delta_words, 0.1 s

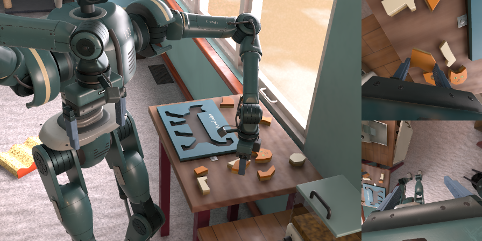R -159 575 796, 0 100 0, -69 0 -72, 110. L 239 1000 1204, 0 100 1, 30 -1 95, 56. Base. Camera 1070, 2 56 83, 100 -3 0

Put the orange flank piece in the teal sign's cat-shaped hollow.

R right 0 L left 24 up 4 away 46 ccw 21 close 5 B500500500
